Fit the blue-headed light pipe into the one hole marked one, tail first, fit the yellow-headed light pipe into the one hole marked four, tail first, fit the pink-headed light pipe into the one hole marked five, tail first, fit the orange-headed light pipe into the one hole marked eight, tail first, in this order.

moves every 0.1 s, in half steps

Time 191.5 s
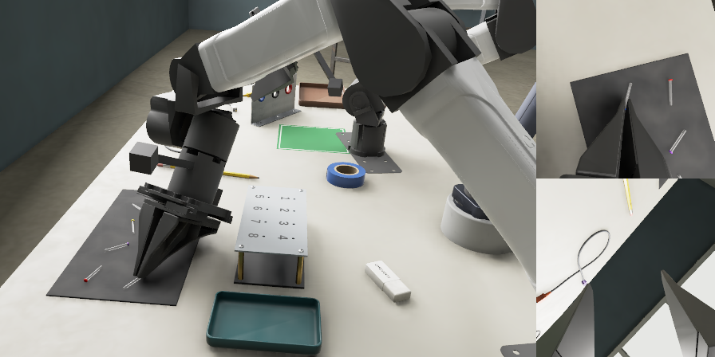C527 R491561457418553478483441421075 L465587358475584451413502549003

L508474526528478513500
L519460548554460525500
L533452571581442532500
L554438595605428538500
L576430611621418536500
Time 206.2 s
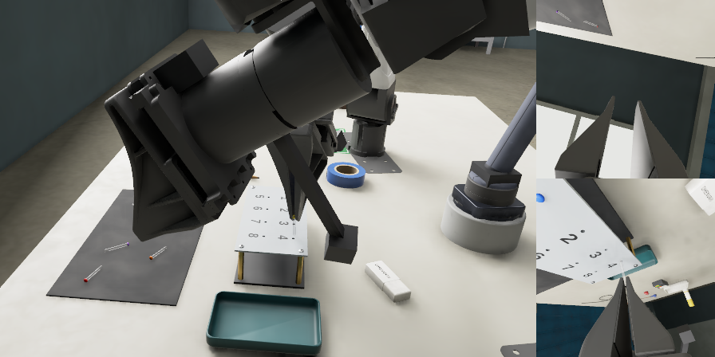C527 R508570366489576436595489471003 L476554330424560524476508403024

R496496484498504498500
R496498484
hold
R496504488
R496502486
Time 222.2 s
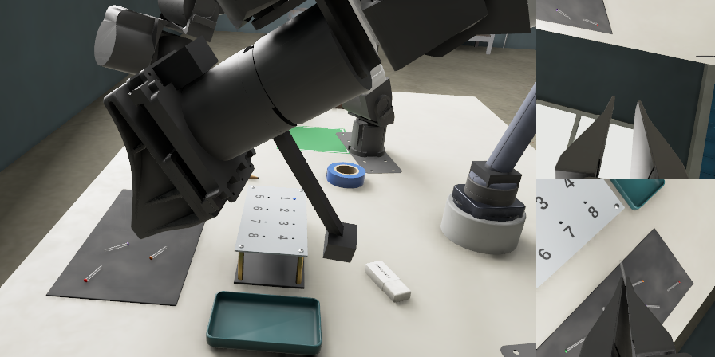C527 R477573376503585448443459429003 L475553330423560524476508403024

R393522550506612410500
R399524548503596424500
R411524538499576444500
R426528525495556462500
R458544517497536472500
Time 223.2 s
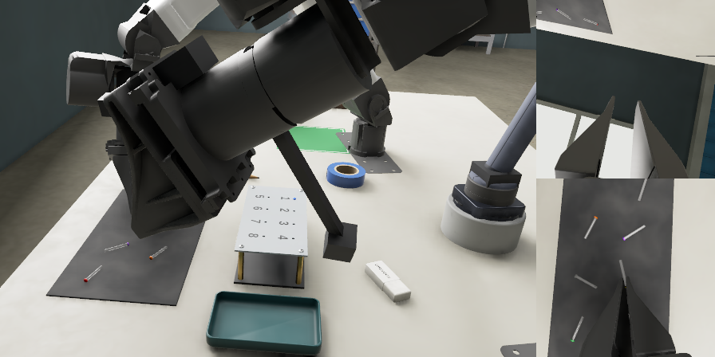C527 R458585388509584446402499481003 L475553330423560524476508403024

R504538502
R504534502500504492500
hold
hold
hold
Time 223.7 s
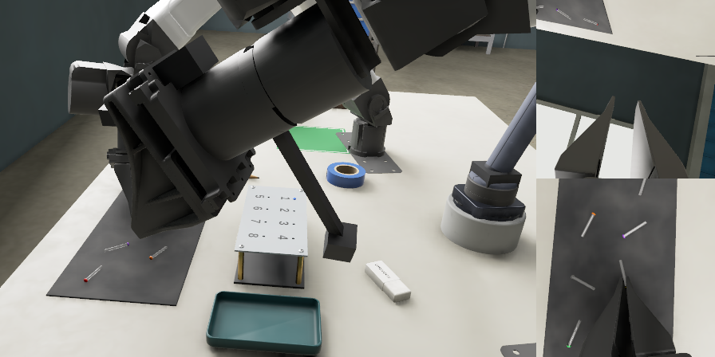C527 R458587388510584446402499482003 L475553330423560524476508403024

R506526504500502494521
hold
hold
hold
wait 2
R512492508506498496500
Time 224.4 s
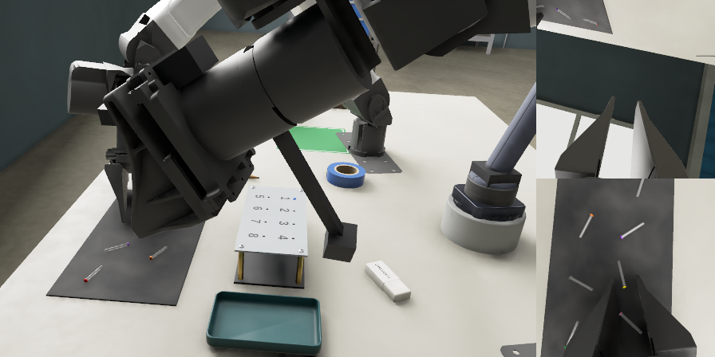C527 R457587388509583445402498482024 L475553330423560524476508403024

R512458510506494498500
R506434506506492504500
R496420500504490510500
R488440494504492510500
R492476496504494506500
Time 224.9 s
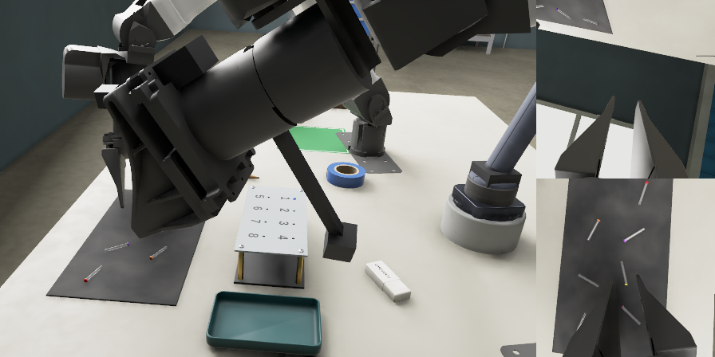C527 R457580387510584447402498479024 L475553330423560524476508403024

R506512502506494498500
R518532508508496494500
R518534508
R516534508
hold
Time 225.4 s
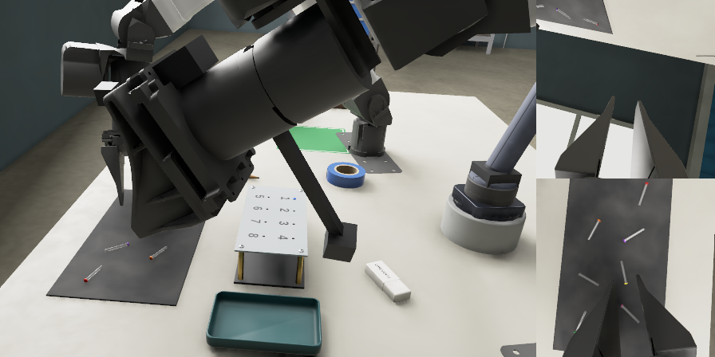C527 R458581388511585448402499478024 L475553330423560524476508403024

hold
R510532502504494498489
R510538500502490500500
R510544498502490502500
R510548496502490502500
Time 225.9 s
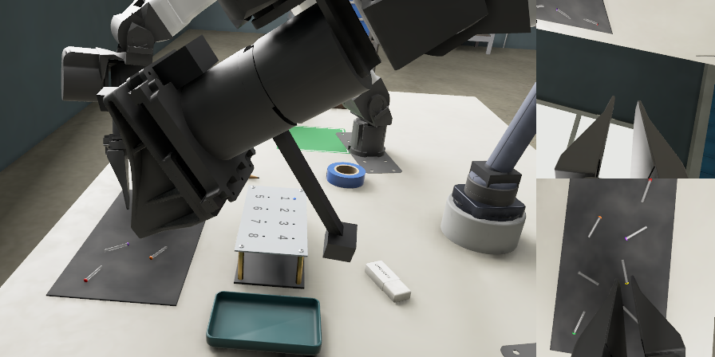C527 R458583388512585448403499476013 L475553330423560524476508403024

R510550496
R512550498
R512550498502494498500
R514548500
R512540500502496496500
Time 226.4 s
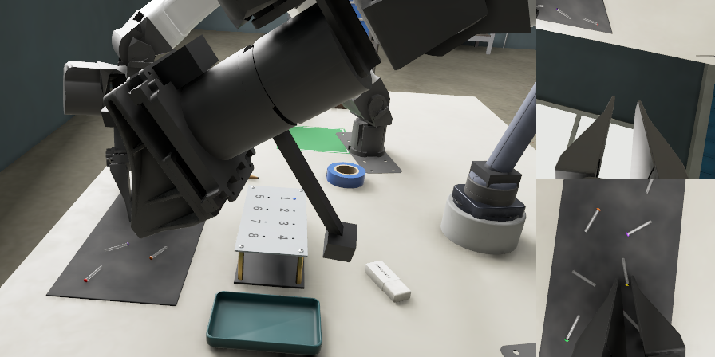C527 R459587388512585448403498474013 L475553330423560524476508403024

hold
hold
R512534500504496496487
hold
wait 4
R512486502504490504500
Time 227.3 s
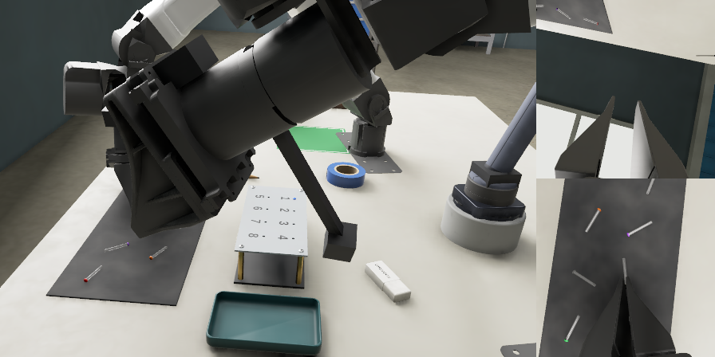C527 R459587388512585448403498474003 L475553330423560524476508403024

R514444502502482512500
R518410492501466530500
R522388480497448550500
R535394463493426572500
R557422455494406586500
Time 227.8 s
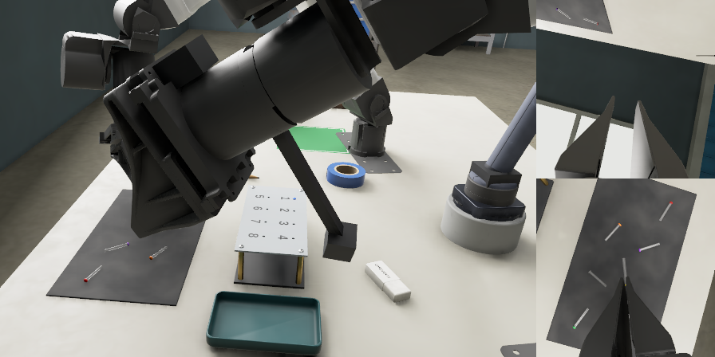C527 R462578386509586450410485458003 L475553330423560524476508403024

R581454454498390594500
R595476454502378600500
R599486462504374604500
R589478464502370608500
R577468469500370612500
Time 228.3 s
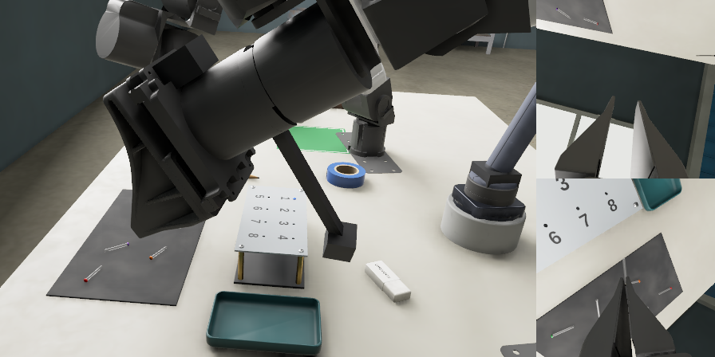C527 R483571376498587451481451415003 L475553330423560524476508403024

R565462471498372614500
R557460473498374616500
R554458475498378616500
R552456475498384612500
R550450475498392606500
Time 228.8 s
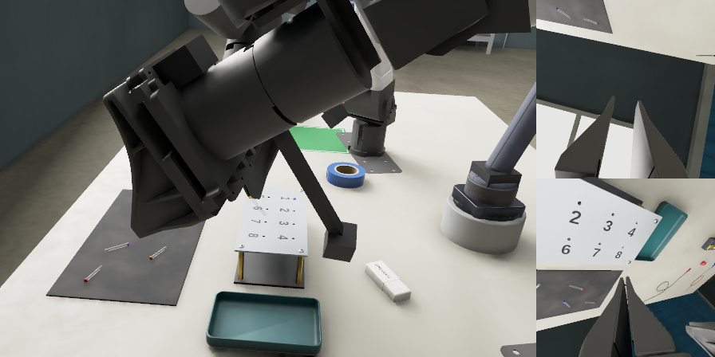C527 R498565370485580442567465435003 L475553330423560524476508403024

R546448475496406596500
R542448475494422584500
R532458477491440566500
R522472482489456550500
R510496488491472534500
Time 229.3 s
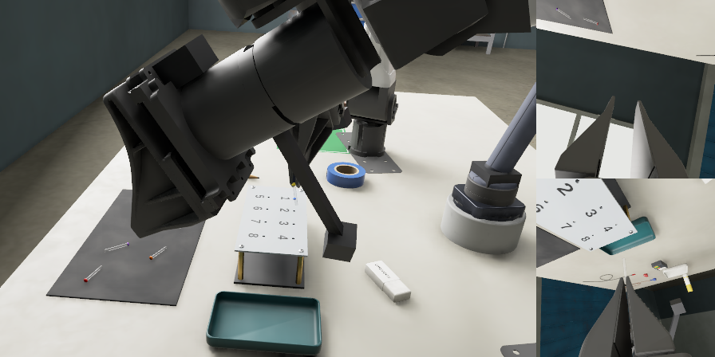C527 R508559366482571432596497471003 L475553330423560524476508403024

R504522496496484522500
R502546504502492512500
R502560506508496506500
R502552504
hold
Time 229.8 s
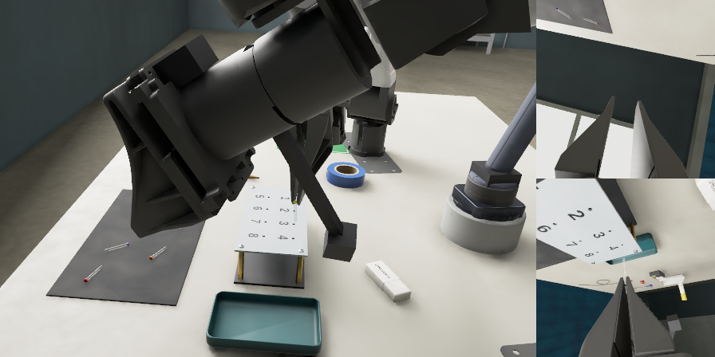C527 R508566367482572433597502475003 L475553330423560524476508403024

hold
hold
R498508488500500500500
R498504482500504496500
R498508480500504494500
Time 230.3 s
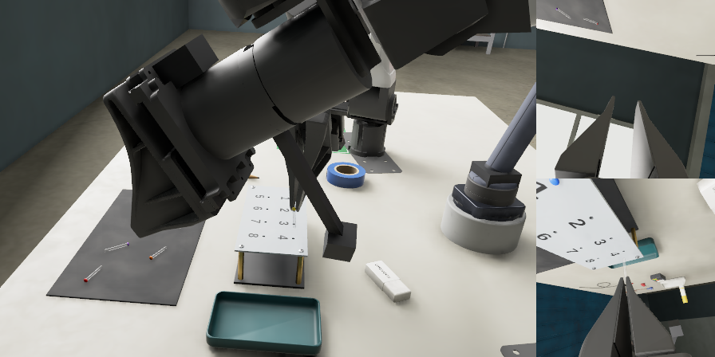C527 R508568367482573434597501475003 L475553330423559524476508403024

R496508478500504494500
R496504482
R498502486
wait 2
R500502490500502498500
R502508494502502496500
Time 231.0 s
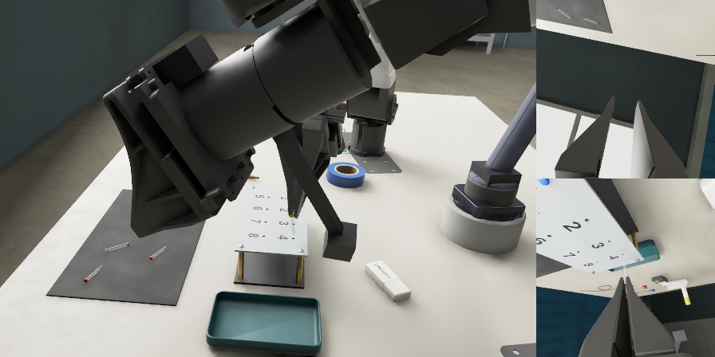C527 R508569366482573435596500473003 L475553330423559524476508403024

R504516500504502496500
R506522506506502496500
R504522504
R502520500504502496500
R500512494502502496500
R498504486500502498500
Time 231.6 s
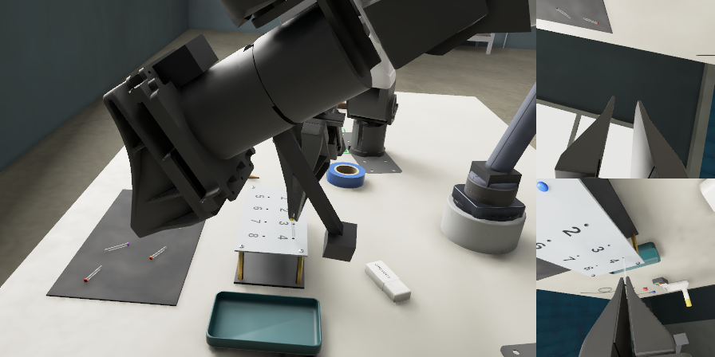C527 R508570366482574435596500473003 L475553330423559524476508403024

R496500482498502498500
R496500480
R494500482500500500500
R494500484500498502500
R498502490500496502500
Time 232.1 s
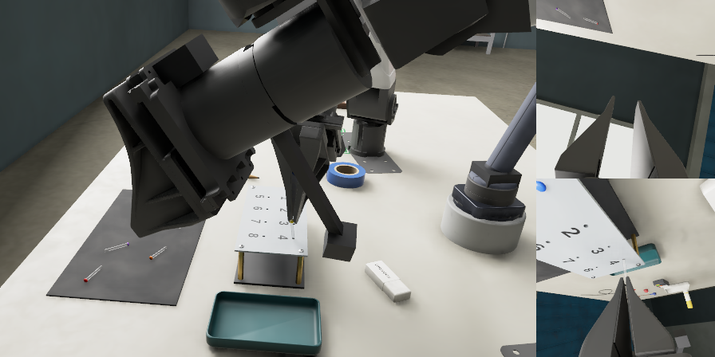C527 R508570365483575436596499473003 L475553330423559524476508403024

R500506498
R502508500500500500500
R504512500500502498500
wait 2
R494480476476502506500
R485456460456502517500
R489458470446500521500
R496468484446500521500
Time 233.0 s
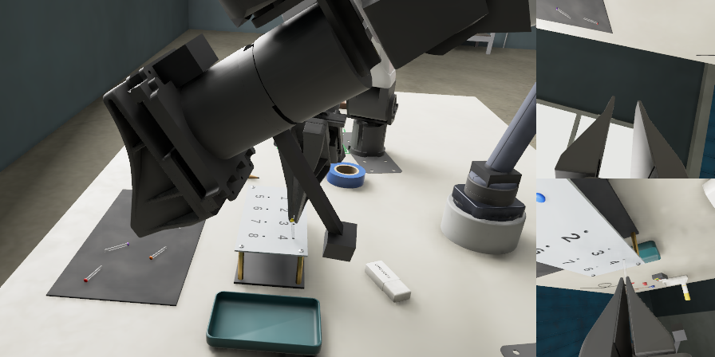C527 R508570366479568430596500472003 L475553330423559524476508403024

R500482492
R502496498
R504514500480500506500
R504530500492500502500
R504534502498500498500
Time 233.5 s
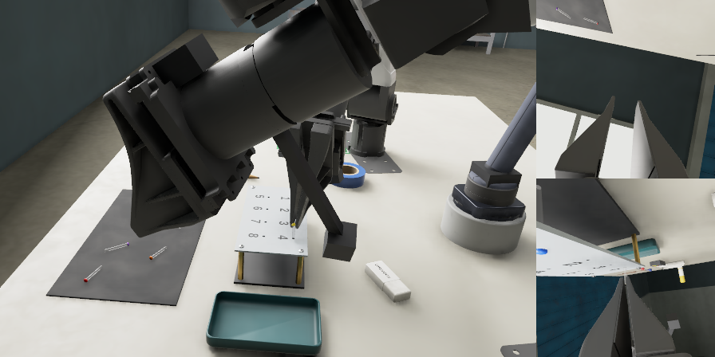C527 R508572367476557421596502472003 L475553330423559524476508403024

R504538506502500498500
R504536506
hold
hold
R504520506
R504520506504500496521
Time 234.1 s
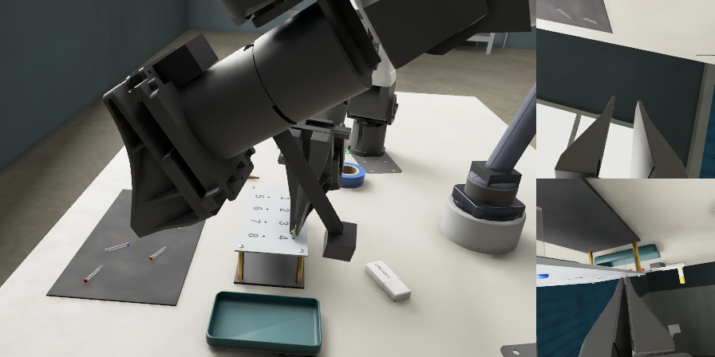C527 R508575367476556421596502472003 L475553330423559524476508403024

hold
hold
hold
hold
hold
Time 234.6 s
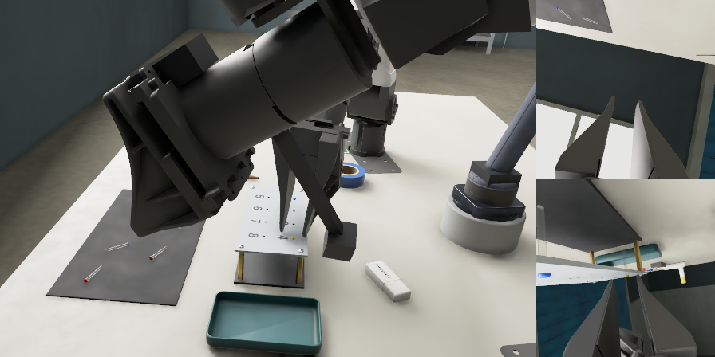C527 R508575367475556421596503472024 L475553330423559524476508403024

hold
hold
hold
R497502532522498504500
R481482556540496513500
R451464571563490531500
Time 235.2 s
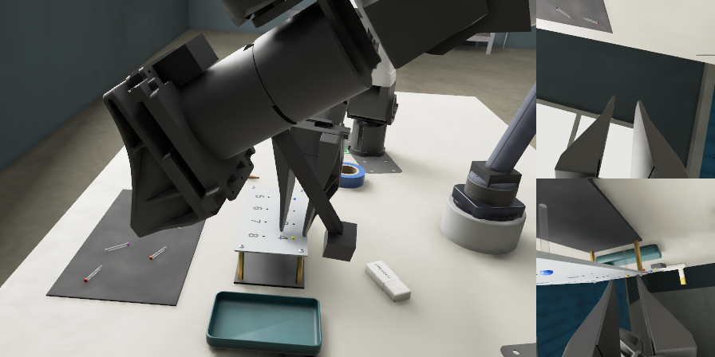C527 R508575368475559423596504472024 L475553330423559524476508403024

R420454580581484546500
R386470584599474556500
R364504599621464558500
R358548619645452551500
R363570639663442541500
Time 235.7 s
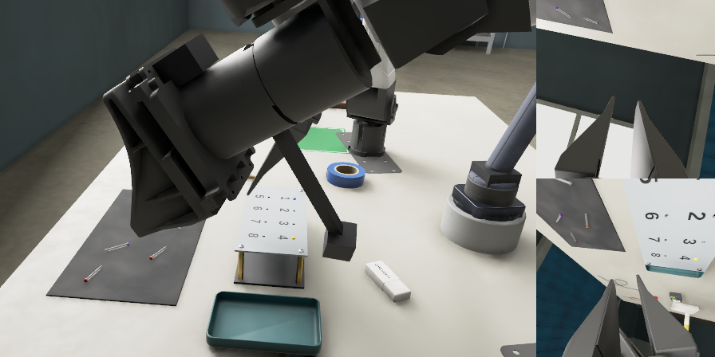C527 R488566374461578451591541493024 L475553330423559524476508403024

R373562644671432527500
R379536632666424515500
R384522606652424501500
R392518584634430491500
R409522564608444488500
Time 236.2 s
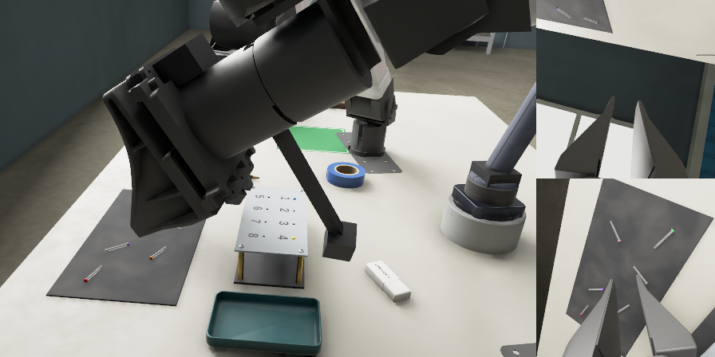C527 R466576391458590512577528557024 L475553330423559524476508403024

R431526547582458486500
R455522535556472489500
R474516522536482491500
R484510512522488496500
R490506508
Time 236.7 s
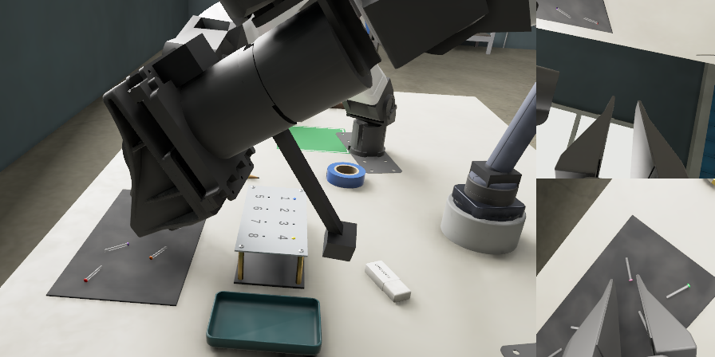C527 R458580396460585534567502574024 L475553330423559524476508403024

hold
R492508506
hold
hold
R492522506504500500489
R492534506502502500500
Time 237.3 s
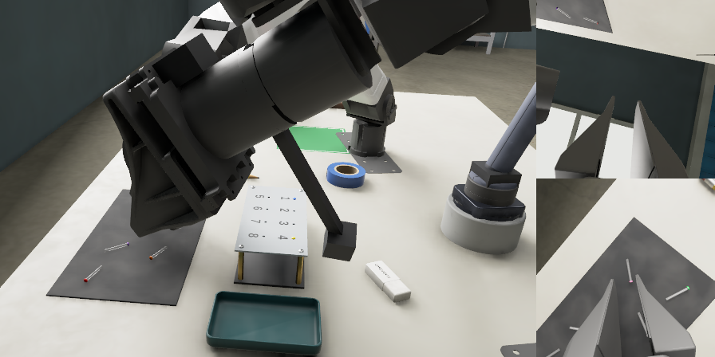C527 R457580396459585535565501576014 L475553330423559524476508403024

R492542508
R494550512502502500500
R496554516
R498552514504502498500
R498548512506500498500
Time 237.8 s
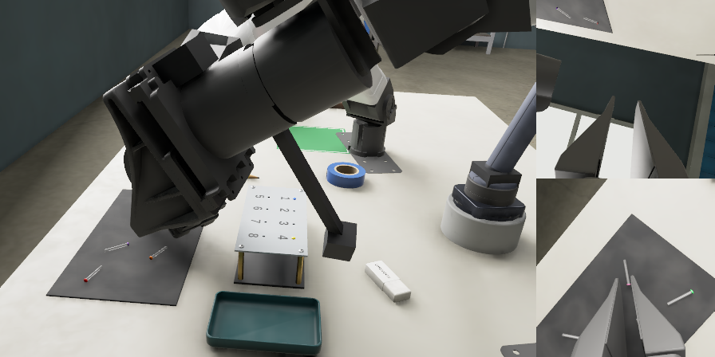C527 R457585397459585534566501575013 L475553330423559524476508403024

R496542510
R498536510
hold
hold
R498526510506500498487
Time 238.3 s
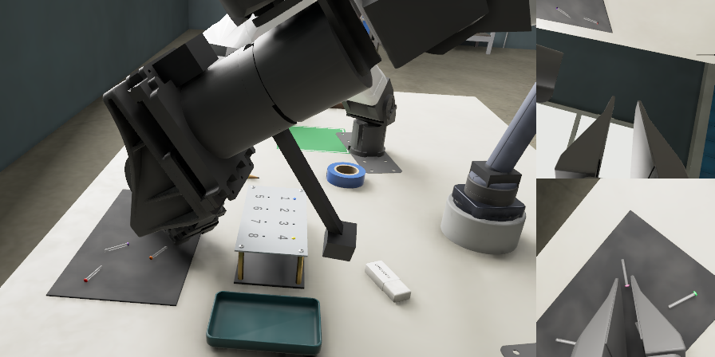C527 R457587397459585534566501575013 L475553330423559524476508403024

hold
hold
hold
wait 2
R500494496488510500500
R508464486470522505500
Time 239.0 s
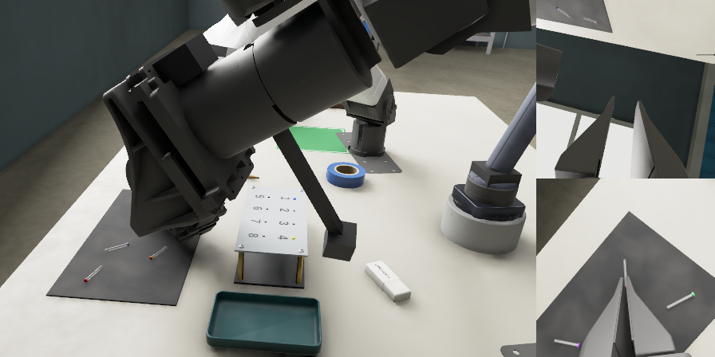C527 R458587397459584535566501575003 L475553330423559524476508403024

R523450472442540509500
R543440457414556510500
R567428451390572510500
R589426454374582504500
R609434456368588495500
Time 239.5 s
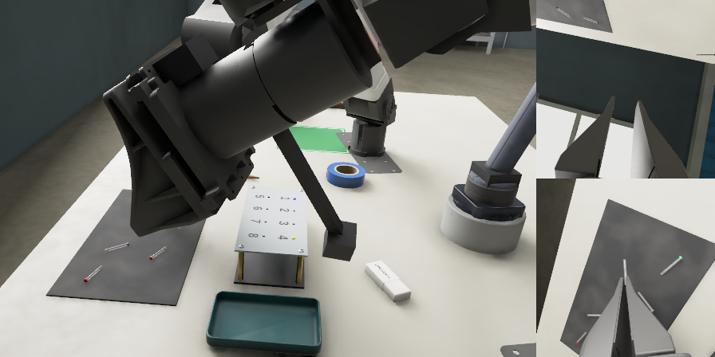C527 R464578394460591511582530548003 L475553330423559524476508403024

R623442450364586483500
R631444443363582471500
R635444443367574461500
R633446453377562456500
R627450464393550456500
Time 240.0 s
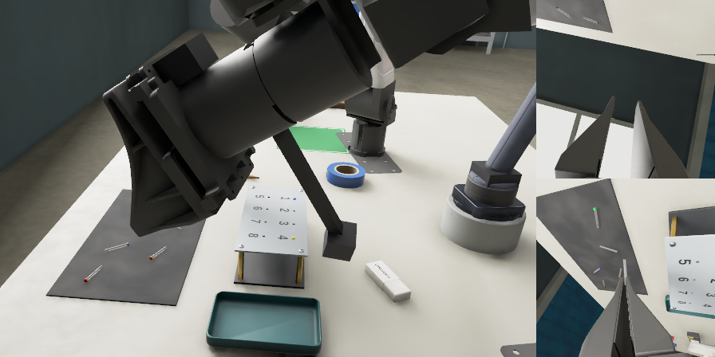C527 R484569393464587467593534487003 L475553330423559524476508403024

R608462476415534464500
R584478484437522471500
R556492487458514479500
R534502487
R520506486
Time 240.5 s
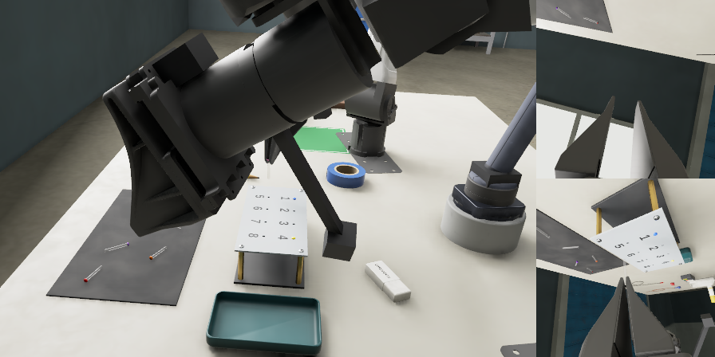C527 R501565392469573439592506461003 L475553330423559524476508403024

R512506488490502494500
R508504490
hold
hold
hold
